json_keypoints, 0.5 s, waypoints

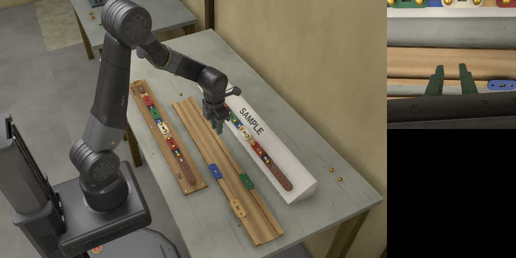R 508 55 93, 6 1 -100, 8 -100 -1, 25. Base. Camera 83 -791 1020, 26 67 -70, 91 -41 -5
{"arm": {"points": [501.5, 54.0, 212.6, 506.5, 77.6, 93.0, 510.2, 32.8, 92.7]}, "base": [0.0, 0.0, 0.000]}

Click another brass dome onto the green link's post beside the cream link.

{"arm": {"points": [626.6, -91.8, 229.2, 638.1, -68.0, 110.0, 641.9, -112.8, 109.9]}, "base": [0.0, 0.1, 0.000]}
